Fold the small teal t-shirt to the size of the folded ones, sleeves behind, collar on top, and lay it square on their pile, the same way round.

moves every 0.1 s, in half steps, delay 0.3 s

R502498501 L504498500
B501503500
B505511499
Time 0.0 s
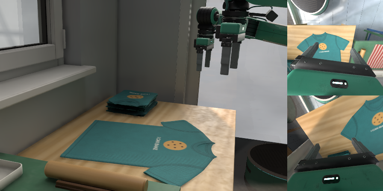C516 R567561568499600500454500411110e633519635 L563544457500600500455500411110e619498383

B510522497
B515533496
R498502496 B519542496
L498500496 B522549495
B525555494
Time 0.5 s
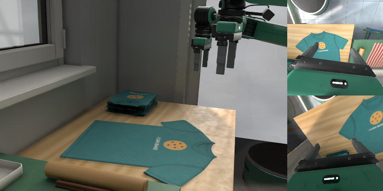C516 R561561564499600500454500411110e626519629 L556543452500600500454500411110e611498377

B526559494
B527559494
L504498500 B526558494
B525555495
B522549495
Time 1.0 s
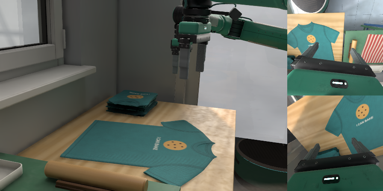C516 R533561544500600501452500412110e603519611 L525544433500600500452500412110e582498359

B519542496
B515534497
B510524498
B505512498
hold
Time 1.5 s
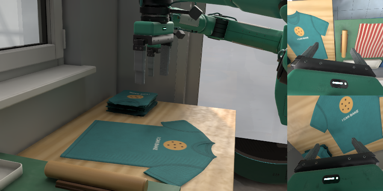C516 R515561532500600501450500413110e584519596 L506544421501600500451500413110e558497345

R507496504
hold
hold
hold
hold
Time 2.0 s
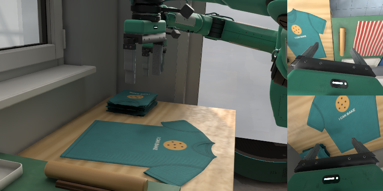C516 R513561531499600500450500413110e581519594 L504543420500600500450500413110e555497343

hold
hold
hold
hold
hold
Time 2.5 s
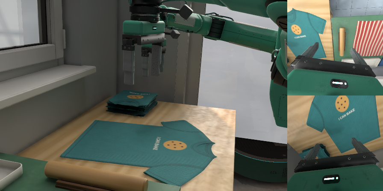C516 R513561531499600501450500413110e581519594 L503544419500600500450500413110e555498343

L501500498502498501500
L496504495504494500500
L489512491508492498500
L484518488509490496500
L477524487512486495500
L472530489514484496500e488552489
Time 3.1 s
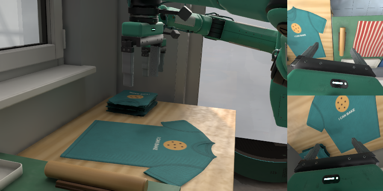C516 R513561531499600500450500413110e581519594 L501545418501600503454504411110e555501341

L471538490515482494500e483564490
L466546495517482491500e479570493
L462556502518482489500e473574499
L462564511518482489500e468582505
L462568522516484488500e460588510
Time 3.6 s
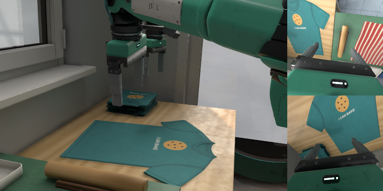C516 R513561531499600501450500413110e581519594 L493555415506598518468519407110e552516338

L460572537514486487500
L460576551511488488500e442584534
L461578565507490488500e438576545
L462574580507494488500e430566559
L465568590503498490500e430558566
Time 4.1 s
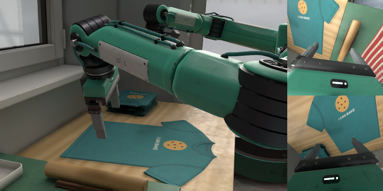C516 R513561531499600501450500413110e581519594 L481575423514593533485535407110e542537343

L468562597498498492500e427544576
L472554602494500494500e429528581
L474544603492502498500e430514587
L475536601487504502500e433498591
L475526596485504506500e439490592
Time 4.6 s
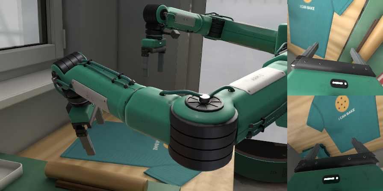C516 R513561531499600501450500413110e581519594 L471593447523591534492537407110e523550361

L477516590483504509500e447482590
L477510581482504511500e452470588
L477502570483504513500e461466581
L474494559484502516500e466458577
L473488551484502516500e471460576
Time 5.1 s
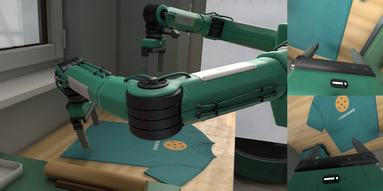C516 R513561531500600501450500413110e581519594 L463601474519596519486521403110e507547385

L474484543484500516500e480458564
L478482536487500515500e484460557
Re498506499 L481482526489500512500e490470547
L484482521491502511500e493478537
L489488512494502510500e495482529
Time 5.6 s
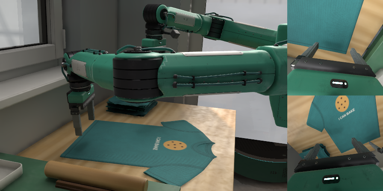C516 R513561531499600501450500413110e581519594 L456598486506600504483505402110e500535403

L493492508496500507500e496484523
Le498500512
hold
hold
hold
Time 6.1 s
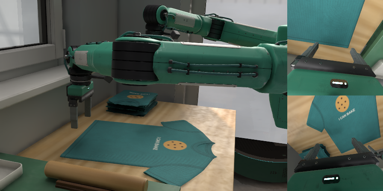C516 R513561531499600501450500413110e581519593 L453596489500600500483500402110e499530408

hold
hold
L504494500
L504494500
L504494500
hold
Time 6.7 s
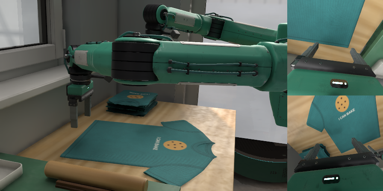C516 R513561531499600501450500413110e581519594 L453596488500600500483500402110e499531408

hold
R504498500
R508502493
R514506483500498500494 L502498501500500500494
R520512472500496500500 L502500501
R525516464500494500493 L502502501500500500494
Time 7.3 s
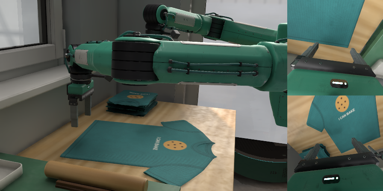C516 R513562530499600500450500413110e581519594 L453596488500600500483500401110e499530408

R531520453500494500500 L499502502
R537526447500494500494 L499502502500500500494
R540532442498492499500 L499506502
R540534442498490499493 L499508502500500500493
R540536442500490500500 L499508502
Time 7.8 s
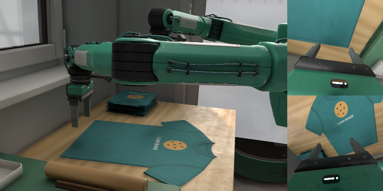C516 R520567519499600501455500411092e579521591 L452597489500600500483500401092e499531409

R540536442500490500494 L498508503499500502494
R541538443500492500500 L498510503
R543540444498492499494 L498512503500500500494
R539542447498490499500 L497512501
R539542447500490500494 L497510501500500500494
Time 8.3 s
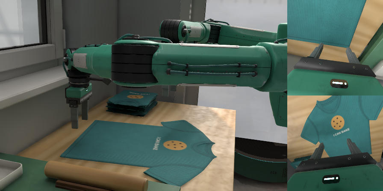C516 R530577503500600501463501407079e574526585 L451600489500600500483500401079e499533410

R538542448500490500500 L498510503
R538544448499490502494 L498512503500500500494
R543546448500488500500 L496514502
R543548448500488500494 L496516502500500500494
R540548449498488499500 L496518502
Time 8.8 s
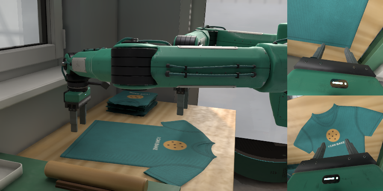C516 R540590489500600500471500404061e570533577 L450604490500600500483500401061e499535412

R537548454500488500493 L496518502499500502493
R532548463500492500500 L498518503e497504517
R526546471499494502500 L500518504
R518542480 L499516502
R512538486 L500518500
